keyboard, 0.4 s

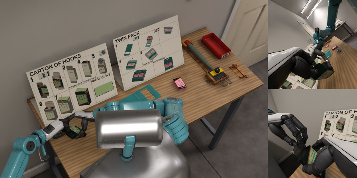R -146 1441 851, -48 70 -53, -75 -1 66, 58, tips 16 10 124, 21 83 125, 4 83 125. L -172 1392 823, 34 85 40, -52 53 -68, 9, tips 15 -35 124, 21 -58 126, 4 -59 125. Base. Camera 1567, 7 79 61, 100 -9 0

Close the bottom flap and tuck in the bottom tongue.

R> x14 L> d4 f1 w4 x1
